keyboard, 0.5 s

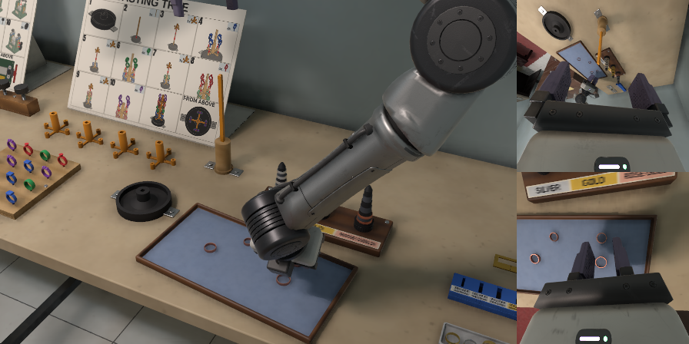R 61 616 659, 22 80 55, 93 0 -36, 31. L -98 350 1042, 10 96 -25, 92 0 38, 94. Base. Camera 670, 0 57 82, 100 0 0

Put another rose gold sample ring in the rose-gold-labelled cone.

R> a14 f1 s7
